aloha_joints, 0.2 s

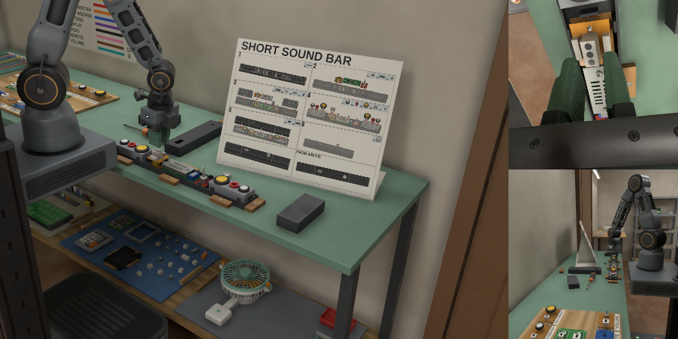R joints 41 14 141 9 31 -141, 275 -167 89, -1 11 -99, 100 3 0, 21. Torso joints 483. Base. Camera -635 -1152 695, 72 52 -46, 60 -80 4
[0.716, 0.236, 2.456, 0.158, 0.536, -2.455, 0.22, 0.483, 0.000, 0.000, 0.000]

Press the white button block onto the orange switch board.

[0.674, 0.219, 2.493, 0.073, 0.461, -2.331, 0.29, 0.483, 0.000, 0.000, 0.000]
